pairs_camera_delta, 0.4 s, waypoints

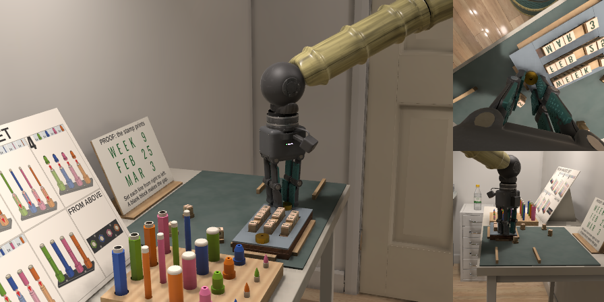R 114 93 1150, 2 96 27, -92 13 -38, 23. Camera 1236, -3 -96 -27

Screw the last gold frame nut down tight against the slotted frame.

position x=+12 y=+0 z=+0 rotation rx=+1.3 ry=+45.7 rz=+12.7 grip=-2
